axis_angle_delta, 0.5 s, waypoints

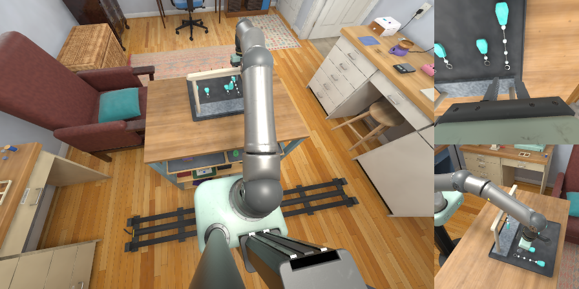R 683 -118 116, -24 0 -97, 3 -100 0, 33. Camera -6 139 688, 44 -8 -89, -17 -98 0

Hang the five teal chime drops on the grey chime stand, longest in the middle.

position: -2.3 0.0 -6.8; rotation: -0.11 -0.99 0.00 0.2
